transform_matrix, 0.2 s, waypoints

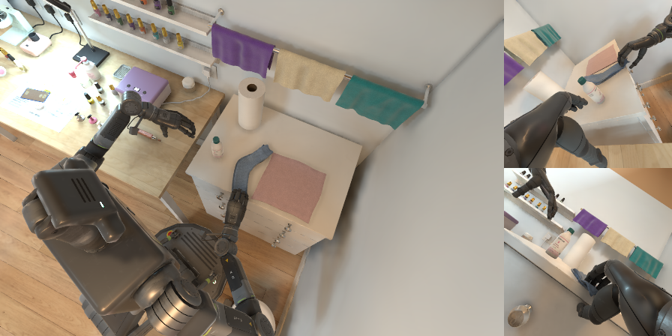R 392 -51 311, 68 41 -60, 52 31 80, 38, tips 15 21 124, 21 74 125, 4 74 126, -12 72 122, -28 75 110. L 391 279 431, 11 -14 -98, -63 75 -18, 96, tips 15 12 123, 21 -106 124, 4 -106 125, -13 -107 122, -28 -104 102. Base. Camera 148 -302 1397, 33 25 -91, 69 -73 5
right matrix: -0.515 0.516 0.684 0.392 0.857 0.310 0.411 -0.051 0.000 0.799 -0.602 0.311; gripper: 0.038; thumb: 0.015 0.021 0.124; index: 0.021 0.074 0.125; middle: 0.004 0.074 0.126; ring: -0.012 0.072 0.122; little: -0.028 0.075 0.110
left matrix: -0.765 -0.634 0.113 0.391 -0.644 0.753 -0.136 0.279 0.001 -0.177 -0.984 0.431; gripper: 0.096; thumb: 0.015 0.012 0.123; index: 0.021 -0.106 0.124; middle: 0.004 -0.106 0.125; ring: -0.013 -0.107 0.122; little: -0.028 -0.104 0.102
base: 0.000 0.000 0.000

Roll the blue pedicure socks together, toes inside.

right matrix: -0.515 0.468 0.718 0.388 0.857 0.282 0.432 -0.052 0.000 0.838 -0.546 0.312; gripper: 0.036; thumb: 0.015 0.020 0.124; index: 0.021 0.073 0.125; middle: 0.004 0.073 0.125; little: -0.028 0.075 0.109
